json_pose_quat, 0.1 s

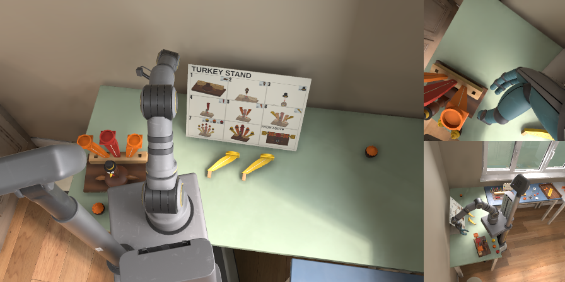R 408 23 189, -74 51 -44, 46 -9 -88, 44, tips 13 11 104, 18 67 105, 3 68 105. Base. Camera -343 -89 1474, 43 -6 -90, -18 -98 -2
{"arm": {"position": [0.408, 0.023, 0.189], "rotation": [0.490, -0.709, -0.465, 0.203], "gripper": 0.044, "thumb": [0.013, 0.011, 0.104], "index": [0.018, 0.067, 0.105], "middle": [0.003, 0.068, 0.105]}, "base": [0.000, 0.000, 0.000]}

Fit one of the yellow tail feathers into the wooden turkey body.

{"arm": {"position": [0.399, -0.019, 0.187], "rotation": [0.476, -0.771, -0.374, 0.199], "thumb": [0.013, 0.012, 0.104], "index": [0.018, 0.068, 0.105], "middle": [0.004, 0.068, 0.105]}, "base": [0.000, 0.000, 0.001]}
